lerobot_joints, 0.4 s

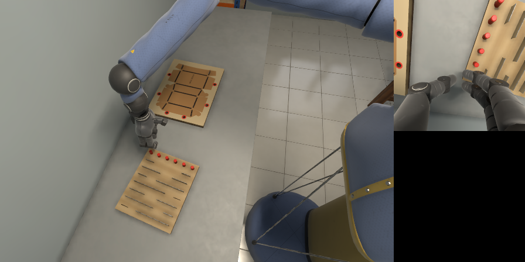R joints 86 28 -105 89 -73 -4 57, 809 -128 84, 0 0 -100, -7 100 0, 10, tips 0 -17 176, 15 16 178, -15 16 178. Torso joints 816. Base. Camera 495 258 904, 14 -48 -86, -97 -22 -4
{"j1.pos": 85.9, "j2.pos": 27.9, "j3.pos": -105.3, "j4.pos": 88.6, "j5.pos": -72.8, "j6.pos": -4.0, "j7.pos": 56.8, "grip.pos": 7, "thumb_x.pos": 0.0, "thumb_y.pos": -17.2, "thumb_z.pos": 176.4, "index_x.pos": 15.2, "index_y.pos": 15.7, "index_z.pos": 177.6, "middle_x.pos": -15.2, "middle_y.pos": 15.9, "middle_z.pos": 178.1, "t1.pos": 816.3, "forward.pos": 0.0, "left.pos": 0.0, "turn_left.pos": 0.0}

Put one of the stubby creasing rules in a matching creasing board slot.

{"j1.pos": 83.3, "j2.pos": 22.0, "j3.pos": -103.5, "j4.pos": 85.1, "j5.pos": -73.4, "j6.pos": -5.4, "j7.pos": 70.9, "grip.pos": 7, "thumb_x.pos": 0.0, "thumb_y.pos": -16.8, "thumb_z.pos": 176.4, "index_x.pos": 15.2, "index_y.pos": 15.4, "index_z.pos": 177.5, "middle_x.pos": -15.2, "middle_y.pos": 15.2, "middle_z.pos": 178.1, "t1.pos": 816.7, "forward.pos": 0.0, "left.pos": 0.0, "turn_left.pos": 0.0}
